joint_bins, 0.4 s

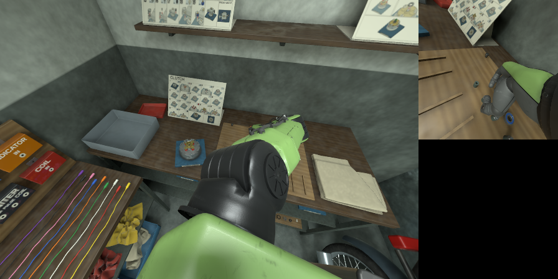R joints -47 59 32 37 99, 52 -712 44, 9 14 -99, 72 -69 -3, 12, tips 17 27 107, 18 66 108, 6 43 74, -10 40 66. Torso joints 870. Base. Head -66 52. Camera 80 -69 768, 25 -56 -79, -91 -41 0

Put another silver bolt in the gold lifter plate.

130 126 125 127 128 33 128 128 128 128 128 128 128 128 128 128 128 128 128 128 128 128 128 128
